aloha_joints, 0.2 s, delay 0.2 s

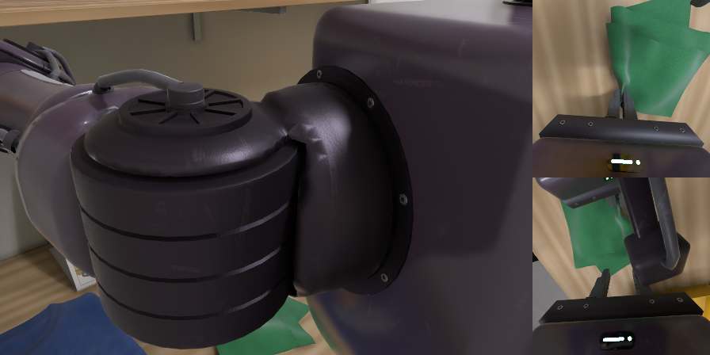R joints 96 13 -120 88 -57 8 75, 476 -22 864, -1 7 -100, 100 2 0, 40. L joints 92 22 -127 90 -50 2 79, 476 105 804, 2 -7 -100, -98 -20 0, 5. Torso joints 759. Base. Camera -104 269 1365, 82 -37 -44, -41 -91 0
[1.608, 0.392, -2.221, 1.575, -0.866, 0.037, 1.384, 0.04, 1.682, 0.219, -2.100, 1.543, -1.001, 0.138, 1.317, 0.37, 0.759, 0.000, 0.000, 0.000]

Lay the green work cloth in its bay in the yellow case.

[1.587, 0.397, -2.213, 1.555, -0.866, 0.030, 1.363, 0.06, 1.675, 0.203, -2.118, 1.533, -0.977, 0.132, 1.330, 0.37, 0.760, 0.000, 0.000, 0.000]
